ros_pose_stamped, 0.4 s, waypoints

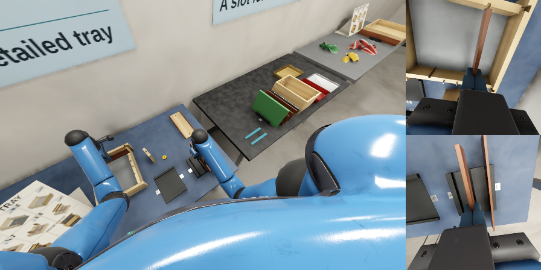R 404 -101 127, 3 1 -100, 29 -96 -1, 5. L 538 390 150, 3 2 -100, 97 26 3, 5. Base. Camera 96 -21 856, 51 -17 -84, -31 -95 0
right_pose: {position: {x: 0.4039, y: -0.1008, z: 0.1268}, orientation: {x: -0.989, y: -0.146, z: -0.014, w: 0.005}}
right_gripper: {position: 0.0052}
left_pose: {position: {x: 0.5382, y: 0.3897, z: 0.1503}, orientation: {x: 0.609, y: 0.793, z: 0.016, w: 0.006}}
left_gripper: {position: 0.0052}
base: {forward: 0.0000, left: 0.0000, turn_left: 0.000}

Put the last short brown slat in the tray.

right_gripper: {position: 0.0001}
left_pose: {position: {x: 0.5418, y: 0.4171, z: 0.1163}, orientation: {x: 0.609, y: 0.793, z: 0.005, w: -0.004}}
left_gripper: {position: 0.0004}
base: {forward: 0.0001, left: 0.0001, turn_left: 0.000}
